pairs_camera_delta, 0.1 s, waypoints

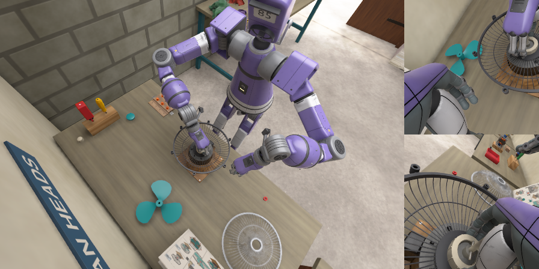R -4 67 986, -8 50 86, 63 70 -34, 46, tips 14 16 124, 24 78 125, 6 76 125, -10 41 58. L 174 144 809, 17 44 88, 96 -26 -6, 46, tips 15 -16 124, 24 -77 126, 6 -77 126, -10 -40 66. Base. Camera 1040, 8 -50 -86

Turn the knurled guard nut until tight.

R: position x=+0 y=-1 z=+2 rotation rx=-3.5 ry=+20.8 rz=+35.9 grip=-14 thumb thumb_x=+5 thumb_y=+25 thumb_z=-5 index index_x=-1 index_y=-14 index_z=-2 middle middle_x=+0 middle_y=-13 middle_z=-3 ring ring_x=+0 ring_y=+0 ring_z=-1 | L: position x=+0 y=+0 z=+0 rotation rx=-0.3 ry=+0.0 rz=-0.3 grip=+1 thumb thumb_x=+0 thumb_y=+0 thumb_z=+0 index index_x=+0 index_y=+0 index_z=+0 middle middle_x=+0 middle_y=-1 middle_z=+0 ring ring_x=+0 ring_y=+0 ring_z=-2 | base forward=+0 left=+0 turn_left=+0.0
